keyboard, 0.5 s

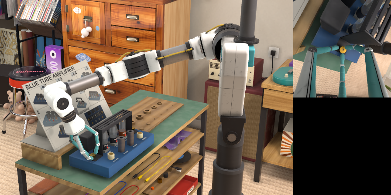R -217 917 1694, 35 91 24, 83 -19 -52, 25, tips 0 -21 198, 16 8 199, -15 10 197. Base. Camera 992, 0 37 93, 100 -1 0

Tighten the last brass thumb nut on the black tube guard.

> d2 s1 k2 q60 l6 x1 middle 0 0 -1
